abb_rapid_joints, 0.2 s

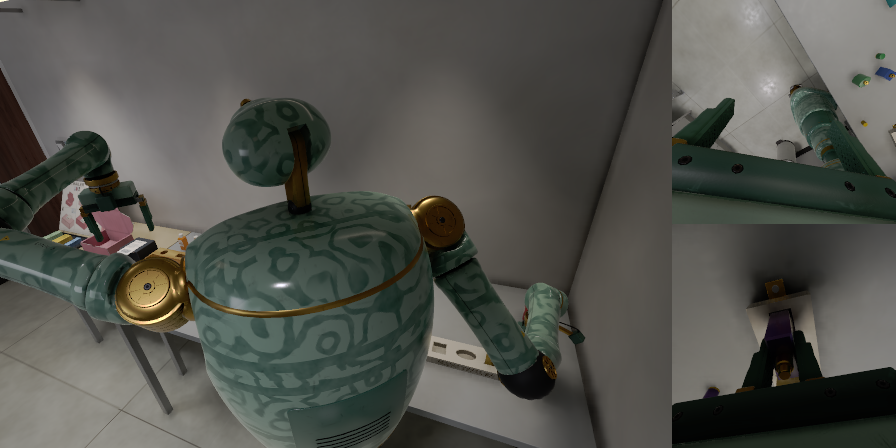R joints -41 13 57 100 74 -102 112, 11 -563 70, 1 2 -100, -76 65 1, 24. L joints 130 63 -112 95 152 -125 74, 430 390 505, 0 0 -100, 0 -100 0, 110. Torso joints 478. Base. Camera -462 75 899, 84 -23 -49, -30 -95 -8
T_ROB_R: MoveAbsJ [-41.0,13.2,56.7,100.2,74.4,-101.9,112.4], vmax, fine, tool0;
T_ROB_R: g_MoveTo 23.6;
T_ROB_L: MoveAbsJ [129.8,62.8,-112.1,94.5,151.6,-125.3,74.1], vmax, fine, tool0;
T_ROB_L: g_MoveTo 110.0;
Set_torso [477.8];
Set_base [0.0,0.0,0.0];

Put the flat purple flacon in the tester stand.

T_ROB_R: MoveAbsJ [-40.0,13.0,56.1,98.5,72.6,-100.0,110.8], vmax, fine, tool0;
T_ROB_R: g_MoveTo 1.2;
T_ROB_L: MoveAbsJ [129.7,62.9,-112.1,94.5,151.5,-125.3,74.1], vmax, fine, tool0;
